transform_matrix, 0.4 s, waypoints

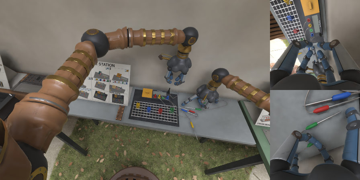R 687 -375 15, 0 0 -100, 97 26 0, 0, tips 0 -7 162, 127 0 171, 0 8 162, -126 0 172. L 693 -140 213, 0 0 -100, 84 54 0, 29, tips 0 24 179, 25 0 179, 0 -25 179, -25 0 179. Base. Camera 115 10 769, 63 11 -77, 17 -99 0
right matrix: -0.258 0.966 -0.001 0.687 0.966 0.258 -0.003 -0.375 -0.003 -0.001 -1.000 0.015; gripper: 0.000; thumb: 0.000 -0.007 0.162; index: 0.127 0.000 0.171; middle: 0.000 0.008 0.162; ring: -0.126 0.000 0.172
left matrix: -0.543 0.840 -0.003 0.693 0.840 0.543 -0.002 -0.140 0.000 -0.003 -1.000 0.213; gripper: 0.029; thumb: 0.000 0.024 0.179; index: 0.025 0.000 0.179; middle: 0.000 -0.025 0.179; ring: -0.025 0.000 0.179
base: 0.000 0.000 0.000

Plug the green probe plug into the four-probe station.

right matrix: -0.258 0.966 -0.001 0.687 0.966 0.258 -0.003 -0.374 -0.002 -0.001 -1.000 0.058; thumb: 0.000 0.001 0.155; index: 0.120 0.000 0.175; middle: 0.000 -0.005 0.151; ring: -0.119 0.000 0.176
left matrix: -0.543 0.840 -0.003 0.693 0.840 0.543 -0.001 -0.139 0.001 -0.003 -1.000 0.214; middle: 0.000 -0.024 0.179
